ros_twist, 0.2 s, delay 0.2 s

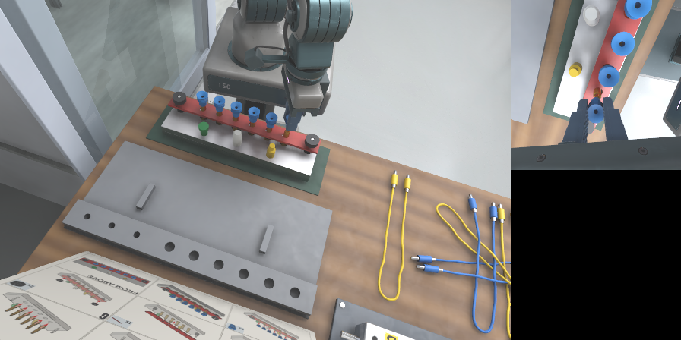R 381 116 105, 0 0 -100, -96 -29 0, 17. Camera 812 80 588, -53 -2 -85, -18 98 9

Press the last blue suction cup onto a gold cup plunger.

twist: {linear: {x: -0.002, y: -0.001, z: 0.000}, angular: {x: 0.00, y: 0.00, z: 0.00}}
gripper: {position: 0.009}
